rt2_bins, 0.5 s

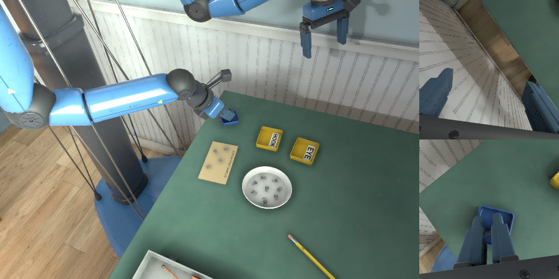R 342 119 24, 30 53 -80, 87 -49 0, 13. L 546 319 181, 22 0 -98, -69 -70 -15, 94. Camera 624 -459 647, -34 56 -75, 89 45 -7

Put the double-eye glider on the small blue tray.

0 128 128 128 128 128 128 179 128 128 128 128 128 128 0
